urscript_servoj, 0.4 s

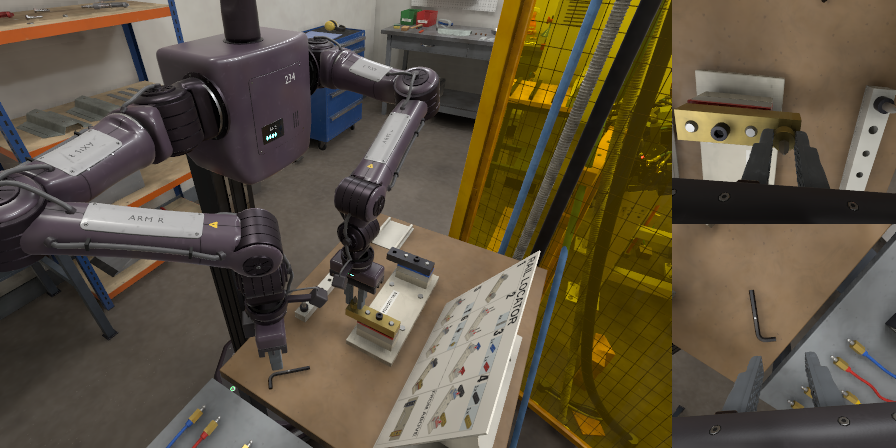R joints 96 78 -114 126 -74 -10 -88, 342 -313 158, 0 0 -100, 70 -71 0, 40. L joints 89 -6 -114 86 -66 1 93, 384 -87 109, 0 0 -100, -100 -3 0, 20. Torso joints 873. Base. Camera 657 -591 772, -43 67 -61, 84 54 0
servoj([1.6748, 1.3542, -1.9969, 2.1912, -1.2866, -0.1684, -1.5389]) # right
rq_move(163) # right
servoj([1.5514, -0.1027, -1.9891, 1.4926, -1.1557, 0.0122, 1.6306]) # left
rq_move(209) # left
set_torso([0.873])
set_base([0.000, 0.000, 0.0000])

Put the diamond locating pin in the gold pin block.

servoj([1.6748, 1.3536, -1.9968, 2.1899, -1.2865, -0.1676, -1.5394]) # right
servoj([1.5382, -0.1050, -1.9993, 1.4837, -1.1458, 0.0017, 1.6257]) # left
rq_move(181) # left
set_base([0.000, 0.000, -0.0004])
